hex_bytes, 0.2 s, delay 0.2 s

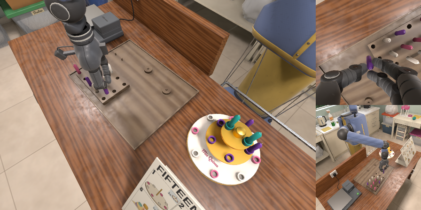R -194 440 351, 0 100 0, -19 0 98, 2, tips 0 -12 176, 15 17 179, -15 8 176. Camera 594, 0 86 50, 100 0 0

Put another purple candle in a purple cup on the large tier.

61C6CF7BA7E480965FFFF800800800800800800800800800
